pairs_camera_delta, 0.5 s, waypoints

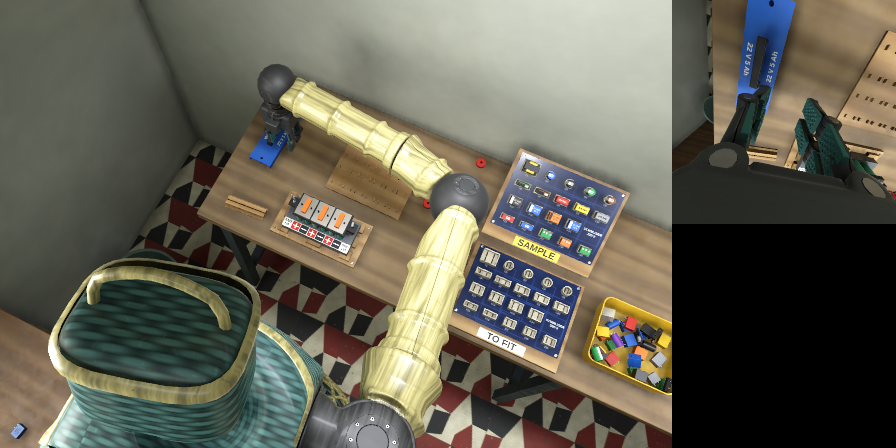R -133 -227 1530, -1 36 93, 89 43 -16, 44. Base. Camera 2269, 1 -35 -94

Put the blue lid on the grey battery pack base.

position x=-36 y=-49 z=+41 rotation rx=+0.7 ry=-0.2 rz=-1.4 | base forward=+0 left=+0 turn_left=+0.0
